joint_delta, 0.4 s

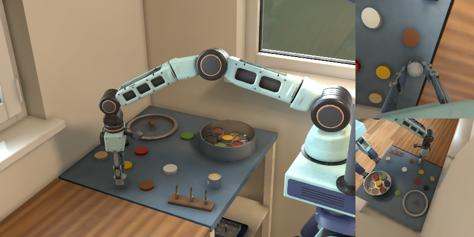R joints -11 68 18 51 -19 63 -6, 668 205 49, 0 0 -100, -53 85 0, 48. Torso joints 380. Base. Camera -254 1245 990, 48 -74 -47, -85 -52 -5

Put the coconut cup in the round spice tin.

R503493500509501499500492
